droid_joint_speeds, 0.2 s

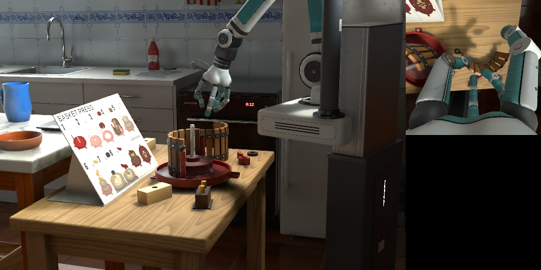R joints -4 -1 137 6 25 125, 482 44 216, 32 7 -94, -54 -81 -24, 34, tips 0 -23 147, 80 -26 147, 15 21 146, -16 22 147, -80 -26 147. Torso joints 678. Base. Camera -782 1650 578, 61 -76 -23, -78 -62 -2

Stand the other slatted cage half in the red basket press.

[0.20, 0.30, -0.21, -0.11, 0.45, 0.97, 0.78, 0.000, 0.000, 0.000, 0.000, 0.000, 0.000, 0.000, 0.000, 0.000, 0.000, 0.000, 0.000, 0.000, 0.000, 0.000, 0.000, 0.000, 0.000, 0.00]
